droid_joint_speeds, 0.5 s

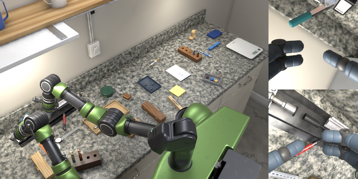R joints -8 68 46 18 -106 70, 834 -127 110, 41 -27 -87, 39 -81 44, 24, tips 0 -21 129, 12 20 131, -12 20 131. L joints -16 49 85 -31 -97 -60, 821 64 176, 78 -29 -55, 3 90 -44, 26, tips 0 22 129, 12 -21 130, -12 -21 131. Torso joints 509. Base. Camera -104 412 1206, 42 -58 -70, -81 -58 -1

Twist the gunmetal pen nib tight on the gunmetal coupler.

[0.04, -0.19, 0.29, 0.13, 0.12, 0.68, 0.81, 0.000, 0.000, 0.000, 0.000, 0.000, 0.000, 0.000, 0.000, 0.000, 0.00, 0.00, 0.00, 0.00, 0.00, 0.00, 0.79, 0.000, 0.000, 0.000, 0.000, 0.000, 0.000, 0.000, 0.000, 0.000, 0.000, 0.000, 0.000, 0.000]
